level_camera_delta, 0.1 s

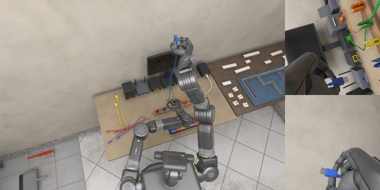R 122 644 637, -63 -3 78, 77 8 63, 2, tips 18 37 106, 18 63 107, 6 45 62, -10 43 56, -22 41 51. L 147 1270 615, -78 45 43, -50 -3 -87, 3, tips 15 -33 124, 16 -58 126, 7 -45 63, -10 -42 56, -22 -41 51. Base. Camera 1461, -3 88 48, 100 4 0

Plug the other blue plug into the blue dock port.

R499500501500500500498t501513493i502487493m500500500r500500500l501499501 L499500500500500500497t502486495i502513495m500500500r500500500l501501500 B500503490
